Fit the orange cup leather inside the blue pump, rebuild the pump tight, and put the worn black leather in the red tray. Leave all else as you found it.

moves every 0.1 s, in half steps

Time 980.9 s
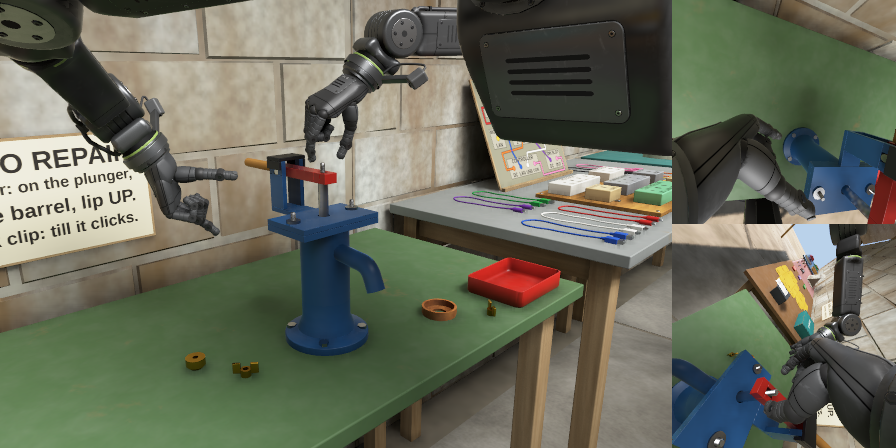C516 R496530443483597520420498440026t513513604i513565605m506537562r492534555l482533550e592485472 L456547436592533521537409483060t512511603i513412604m505464562r492466555l482468550e441482353

L502498516482468471500
L502496516482466471500
L505496517483466470500
L505496517483466470500
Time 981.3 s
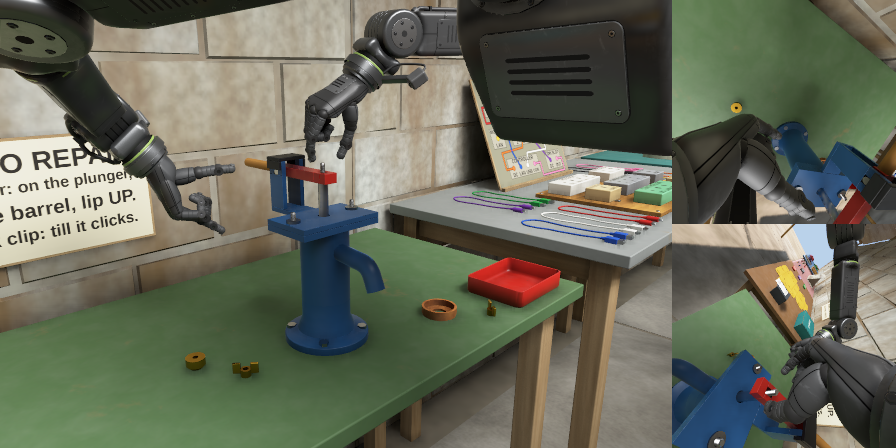C516 R496530443483597520420498440026t513513604i513565605m506537562r492534555l482533550e592485472 L456546439591520536522402499060t512511603i513412604m505464562r492466555l482468550e442485355

L505498517483468470500e506526508
L504496516483468470500e505532502
L503498514485470474500e504532500
L503498512486474477500e504528500
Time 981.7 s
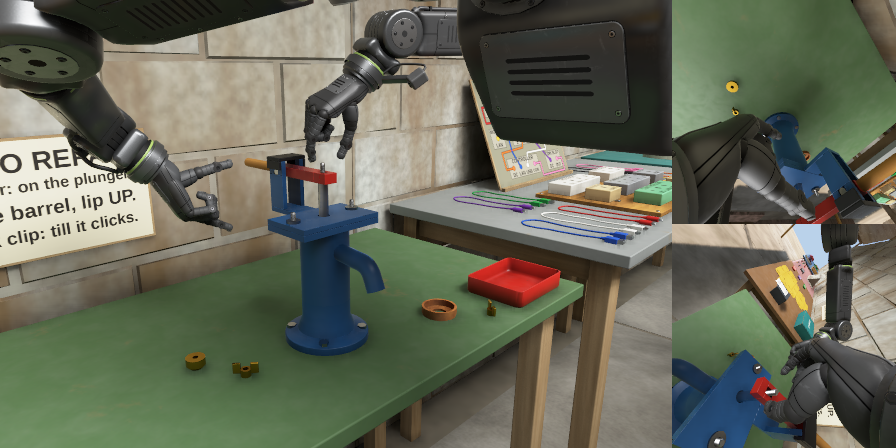C516 R496530443483597520420498440026t513513604i513565605m506537562r492534555l482533550e592485472 L456546443585509551503401511060t512511603i513412604m505464562r492466555l482468550e443489356

L504498509491482484500e504522500
hold
L504498500498496496500
hold
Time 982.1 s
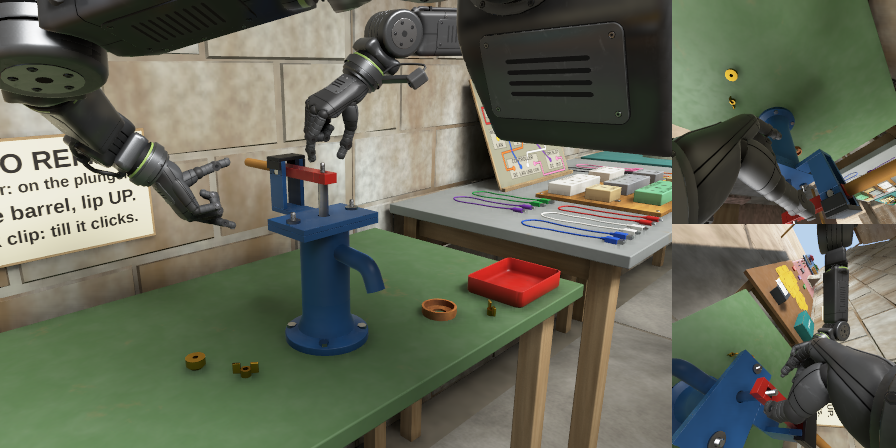C516 R496530443483597520420498440026t513513604i513565605m506537562r492534555l482533550e592485472 L456546445581505558495401515060t512511603i513412604m505464562r492466555l482468550e443491355

hold
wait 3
R506500498 L504498498
hold
hold
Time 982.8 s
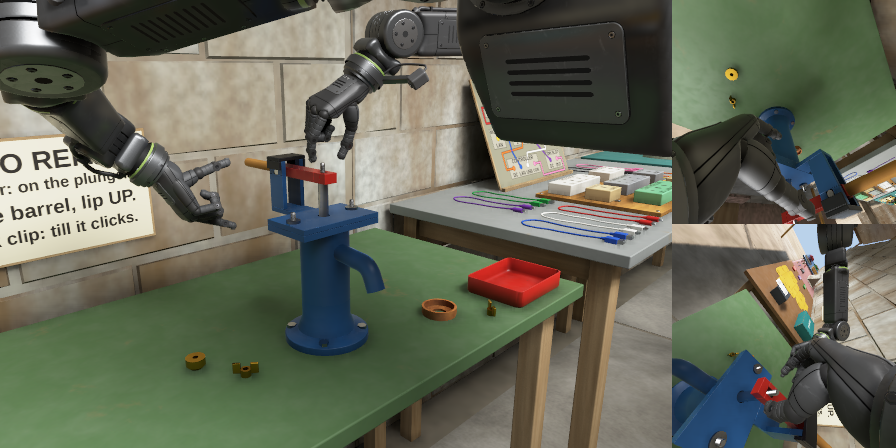C516 R496530443483597520420498440026t513513604i513565605m506537562r492534555l482533550e592485472 L457546444581505558495401515060t512511603i513412604m505464562r492466555l482468550e443491355

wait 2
R503498501
hold
Lt500503499i501495498m500499505r500500501
Lt500510496i502487494m499488523r500499513l501502505
Lt500516490i504480488m498457534r497476538l499493526
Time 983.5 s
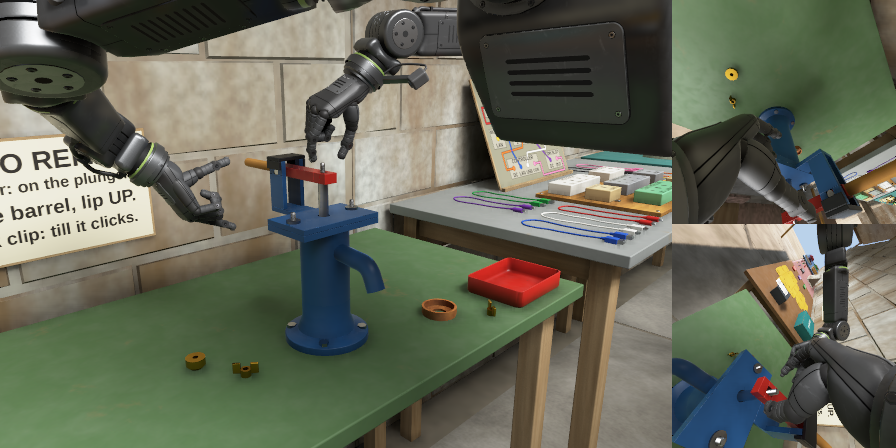C516 R496530443483597520420498440026t513513604i513565605m506537562r492534555l482533550e592485472 L457546444581505558495401515063t512512603i513411604m505463566r492466556l482468550e443491355

Lt499516488i504482487m498439525r496442537l494463537
Lt499511490m499443506r498431518l490432517
Li501495494m500467495l491436494
Lt501502497m500483493r502480493l496463482
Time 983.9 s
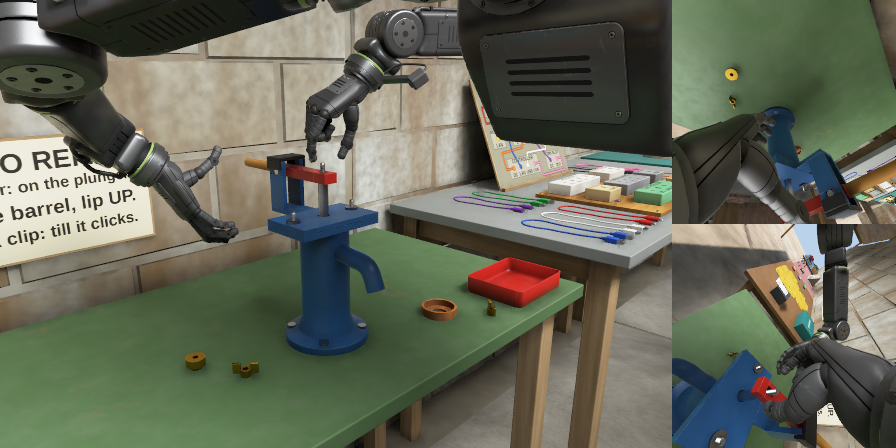C516 R496530443483597520420498440026t513513604i513565605m506537562r492534555l482533550e592485472 L457546444581505558495401515081t512531590i517391591m503397594r489400594l474407582e443491355

Lt501501499r501489494l501488489
L507498501m500496498l502496495
L521496513501500502500
L537496528503500503500
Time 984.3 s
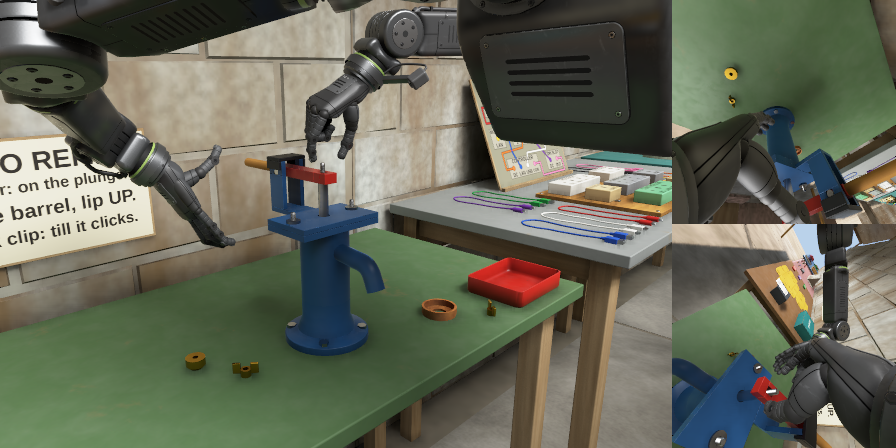C516 R496530443483597520420498440026t513513604i513565605m506537562r492534555l482533550e592485472 L457546445581505558495401515081t513531589i517390590m503389591r490390588l474395571e443491355

L554494543504498505500
L562496550504498505500
L561496548
L552496541
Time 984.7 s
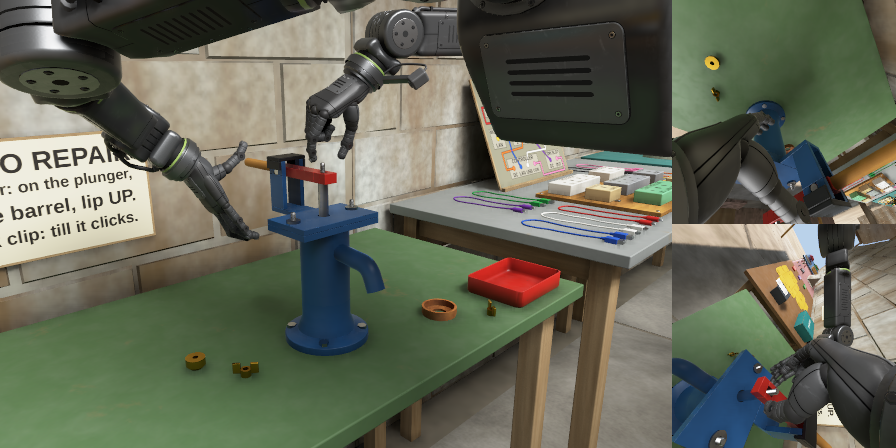C516 R496530443483597520420498440026t513513604i513565605m506537562r492534555l482533550e592485472 L466545453581505559497401513081t513531589i517390590m503389591r490390588l474394569e444492360

L545496536
L542496533
L538498530
L532498526
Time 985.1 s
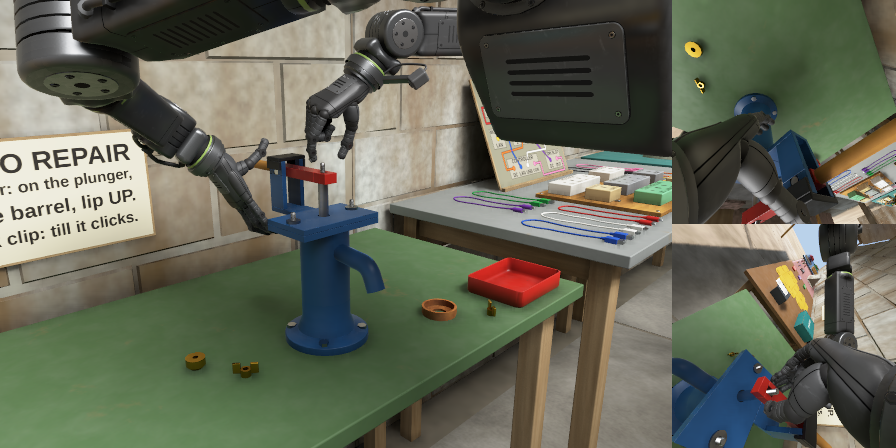C516 R496530443483597520420498440026t513513604i513565605m506537562r492534555l482533550e592485472 L474545459581505559497401513081t513531589i517390590m503389591r490390588l474394569e446492365

L522498517e508496520
hold
hold
hold
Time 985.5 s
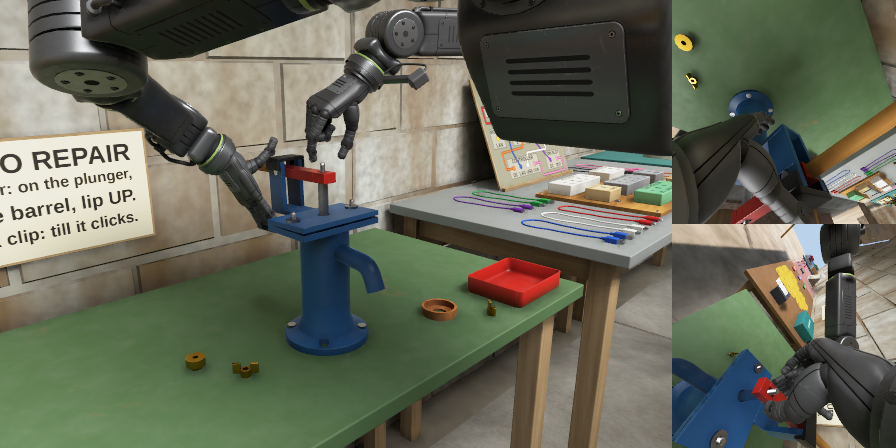C516 R496530443483597520420498440026t513513604i513565605m506537562r492534555l482533550e592485472 L476545461581505559497401513081t513532589i517390590m503389591r490390588l474394569e447492367

hold
Lt500497503i500504503m500504503r500503503l501503504
Lt500495504i500505504m500505504r500505504l501504505
Lt500496504i500505504m500505504r500505504l501504505
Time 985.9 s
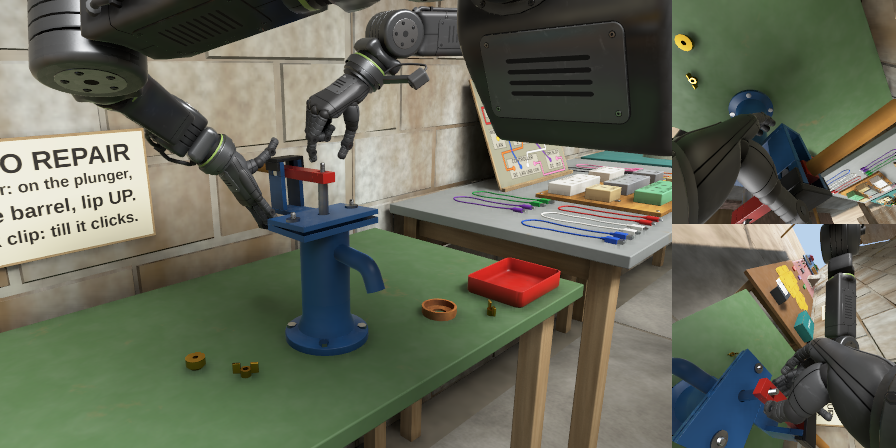C516 R496530443483597520420498440026t513513604i513565605m506537562r492534555l482533550e592485472 L476545461581505559497401513081t513529591i517393592m503392593r490392590l475397572e447492367

Lt500497503i500505504m500505504r500505504l501504505
Lt500502498i500505504m500505504r500505504l501505505
Li500505504m500505504r500505504l501504504
Lt500503497i500506504m500505504r500506504l501504504
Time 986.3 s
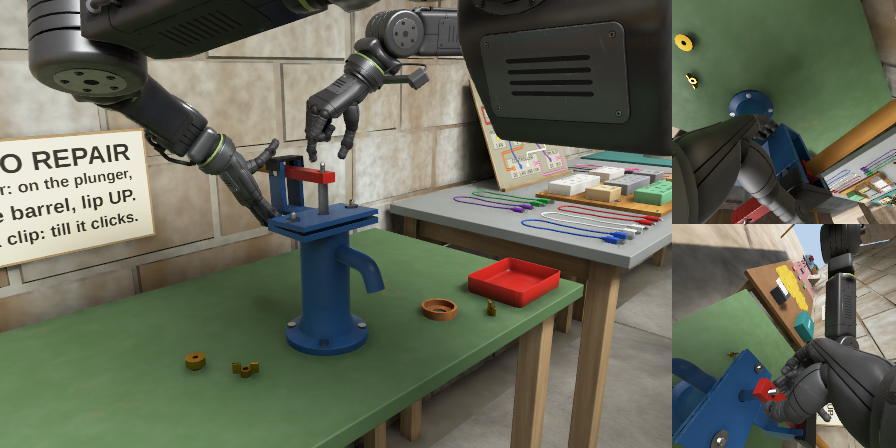C516 R496530443483597520420498440026t513513604i513565605m506537562r492534555l482533550e592485472 L476545461581505559497401513081t513528592i517398597m503398598r490398595l476402578e447492367

Lt500502498i500506504m500505503r500506504l500505504
Li500506504m500506503r500506503l500505504
Li500501500m500506503r500506503l500504503
Li500501500m500505503r500506503l500504503
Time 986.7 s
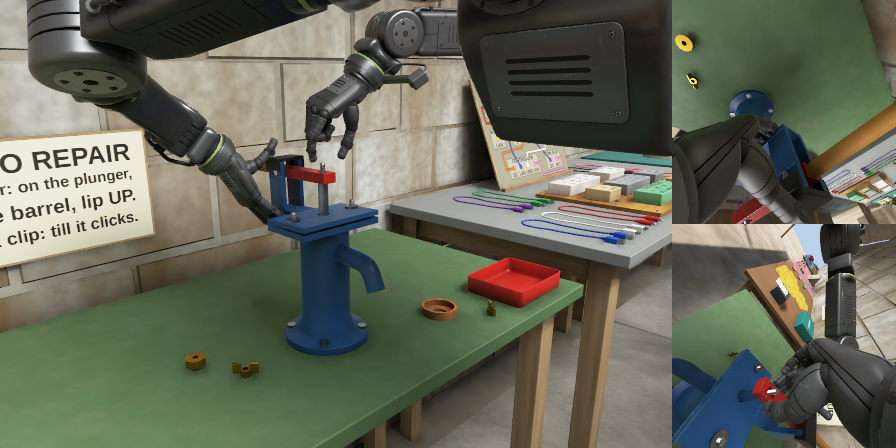C516 R496530443483597520420498440026t513513604i513565605m506537562r492534555l482533550e592485472 L476545461581506559497401513081t513531590i517404601m503405602r490405599l476408583e447492367

Lm500504502r500499500l500505503
Lm500505502r500499499l500505503
Lt500495504i500504502m500502500r500503501l500502501
Lt500481511i500514504m500507500r500505501
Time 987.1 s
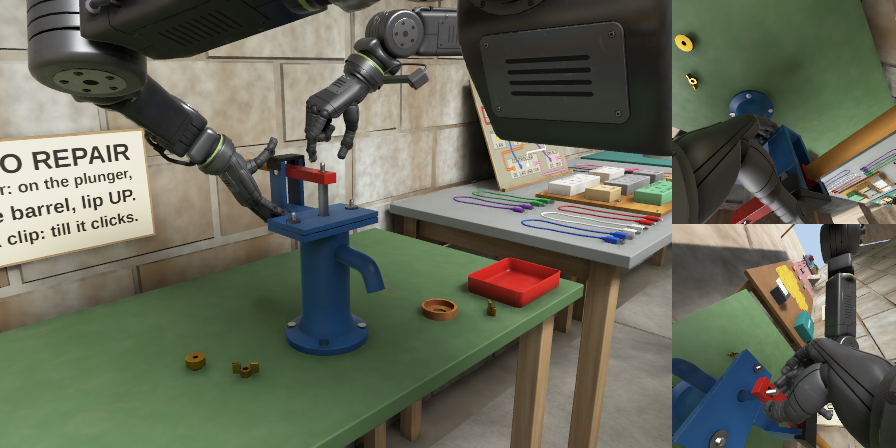C516 R496530443483597520420498440026t513513604i513565605m506537562r492534555l482533550e592485472 L476545461581506559497401513081t512531589i517404600m503407604r490405599l476413586e447492367

Lt501465515i500524505m500513501r500506502
Lt503454512i500529504m500519501r500509503
Lt504458508i499527503m500519501r500510503
Lt505453504i499534505m500525501r500511503l500503502
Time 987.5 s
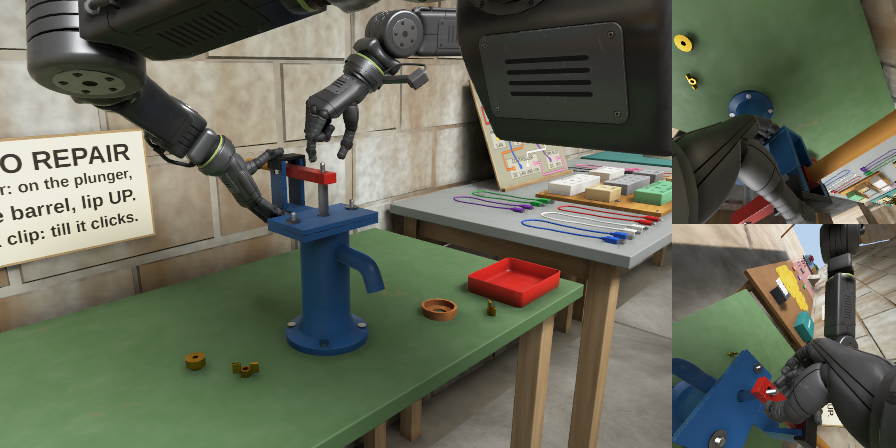C516 R496530443483597520420498440026t513513604i513565605m506537562r492534555l482533550e592485472 L476545461581505559497401512081t512516600i518411603m503410604r490408601l476413586e447492367

Li499535505m500526501l500505503
Lt503454503
Lt502455502i499540504r500511503
Lt501456502
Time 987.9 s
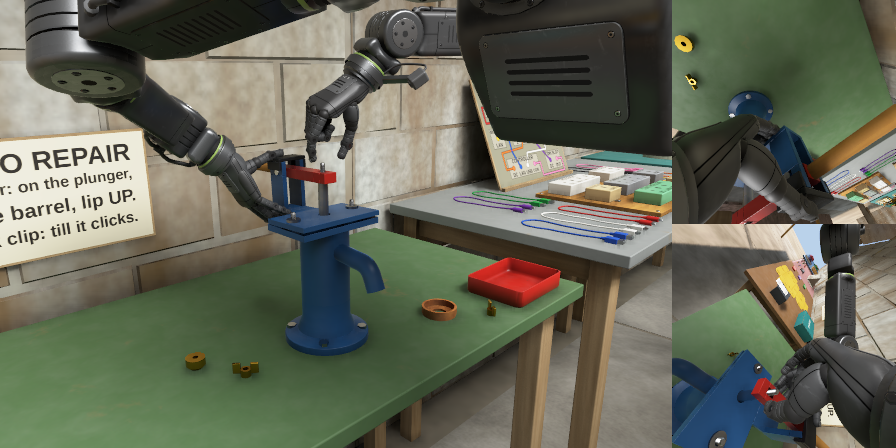C516 R496530443483597520420498440026t513513604i513565605m506537562r492534555l482533550e592485472 L476545461580506559498401512081t515513602i518407603m503409605r490407601l476417589e447492367

Lt500457501i499542504r501513503
Lt499457502m501528500r501514503
hold
Li499543504
hold
Lm501529500r501515504
Li499544504
Lt498457502m501530500r501516504
Lr501518504
hold
Lm501530499
Li499545504
hold
hold
Lt498456502
hold
hold
Lr502518504
hold
hold
Lr501519504
hold
Lm501530500
hold
hold
Li499546504
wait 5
L504494498499498498500
L504488498498494496500
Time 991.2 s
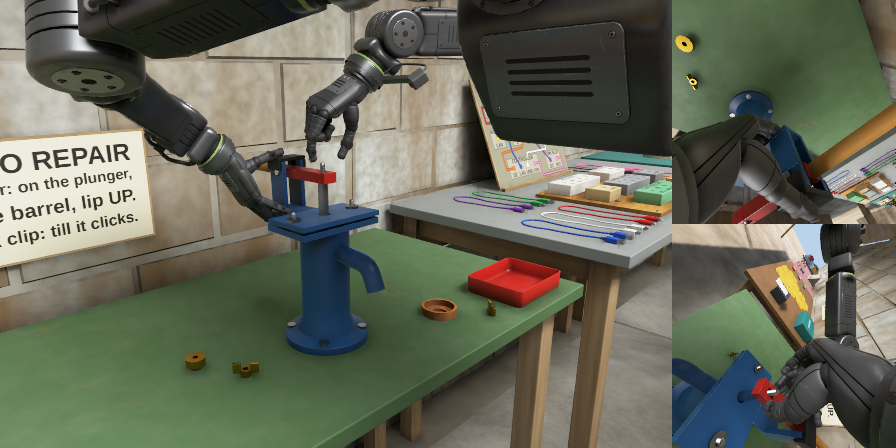C516 R496530443483597520420498440026t513513604i513565605m506537562r492534555l482533550e592485472 L476545461580506559498401512081t515513602i519406602m504408605r490407601l476418589e447492367

L504482498498492496500t498456501
L503476497498490496500r501519504
L503472497498490496500t500456501
R505498496 L503472497498490494500t501457501i497547504r500521505
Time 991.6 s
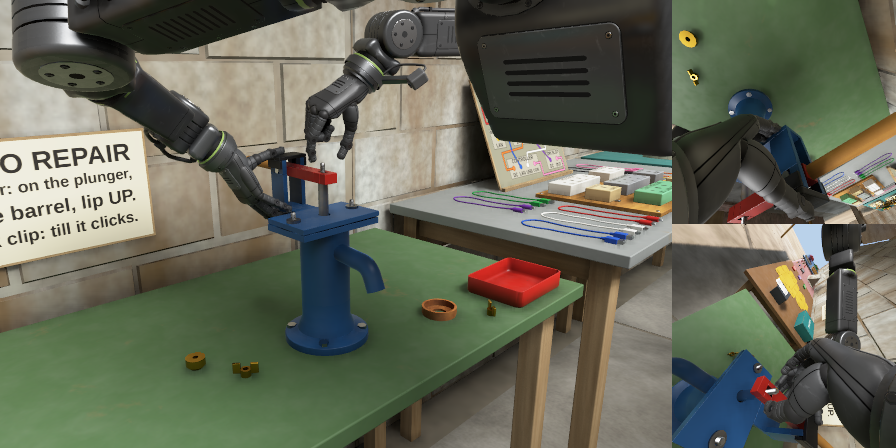C516 R496530443483597519420498440026t513513604i513565605m506537562r492534555l482533550e592485472 L476543461577506564497401513081t511511603i520405602m505406605r492404600l476418589e445490364

L504476498m500532499r499522505
Lt504457501r499523505
Lm499532499
Li496547504
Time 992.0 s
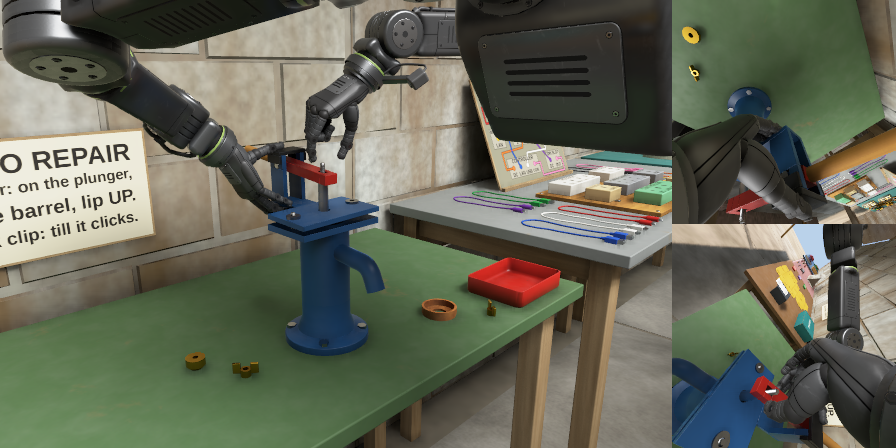C516 R496530443483597520420498440026t513513604i513565605m506537562r492534555l482533550e592485472 L475542461575505566496401513081t509510603i520405602m505406605r492403600l476418589e445489363

Lt506457501r499523505
Lr499523505
Lr499523505
Lt506457500
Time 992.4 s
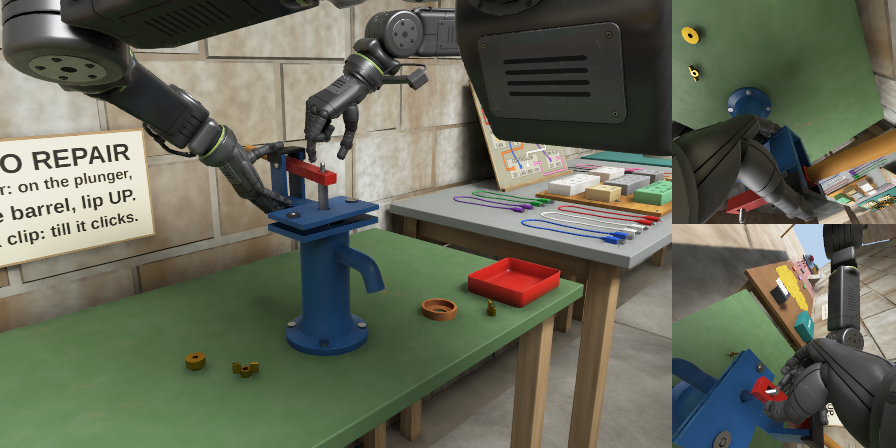C516 R496530443483597519420498440026t513513604i513565605m506537562r492534555l482533550e592485472 L475541461575505566496401512081t510510603i519405602m504406605r491404600l476418589e445489363

hold
hold
Lt506457500
hold
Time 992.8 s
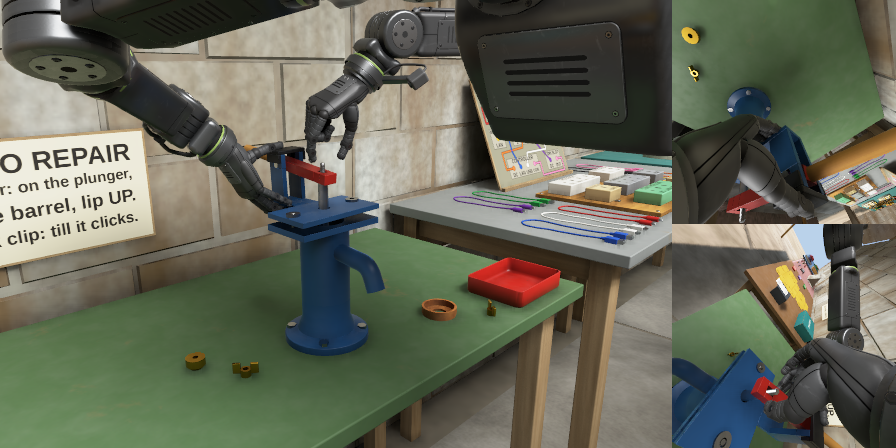C516 R496530443483597520420498440026t513513604i513565605m506537562r492534555l482533550e592485472 L475541461575505566496401512081t512510603i519405602m504406605r491404600l476418589e445489363

hold
hold
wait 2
R506514498t500502500i500499500
R506528498t500506500i500494500m500500499r500500499l500500499
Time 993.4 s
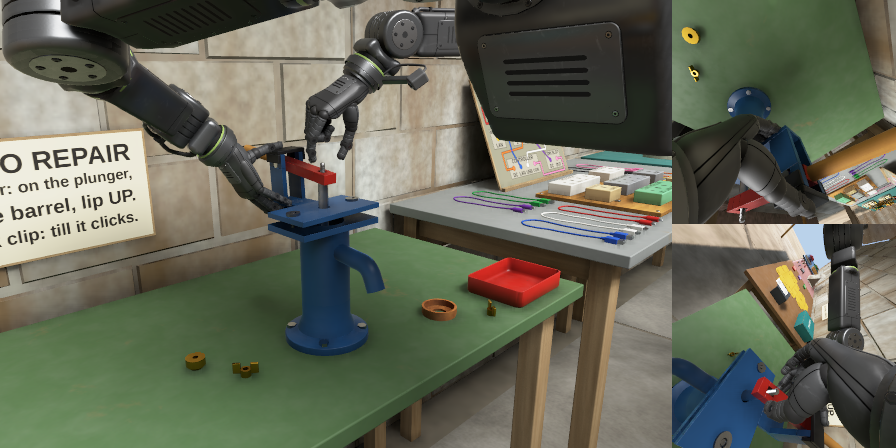C516 R496531443483597519420498440025t513513604i513565605m506537562r492534555l482533550e592486472 L475541461575505566496401512081t513510603i519405602m503406605r490404600l476418589e445489363

R506540498t500502500i500499500m499500500r500500501l501500500 Lt503457500
R506538498t500504500i500497500r499500500 Lr500522505
R505526496t500499500i500502500m500500501r500500501
hold
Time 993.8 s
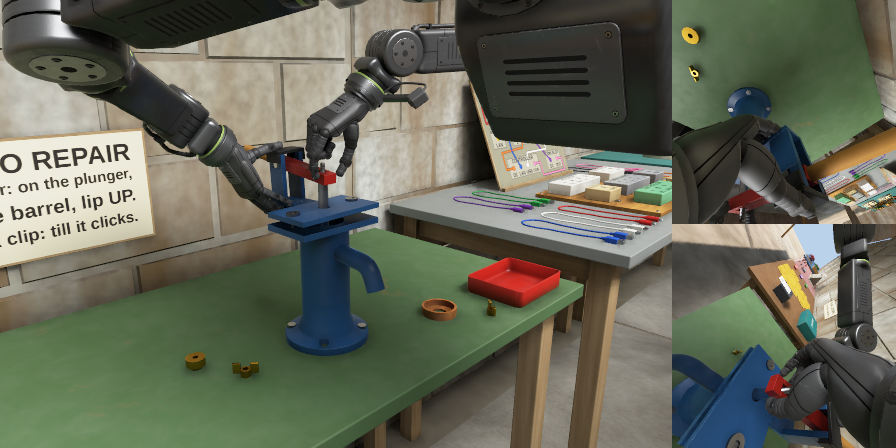C516 R496537443483597519420498440020t513517604i513562605m505537562r491534555l483533550e592489471 L475541461575505566496401513081t513510603i519405602m503406605r490404600l476418589e445489363

hold
R504500498
Rt500502500i500497500
Rt500504500i500495500 Lm501532499
hold
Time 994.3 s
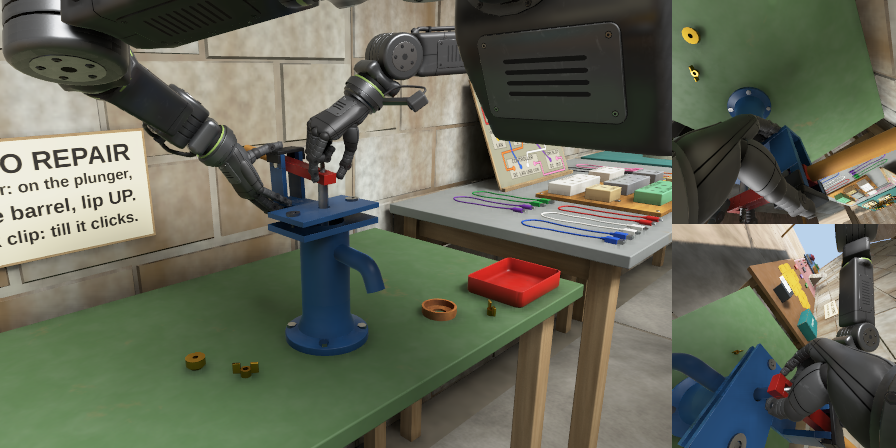C516 R496538443483597520420498440019t513517604i513561605m505537563r492534556l483533550e592490471 L475541461575505566496401513081t513510603i519405602m504406605r491404600l476418589e445489363

Rt500504500i500495500
Rt500503500i500495500
Rt500503500
Rt500503500i500495500
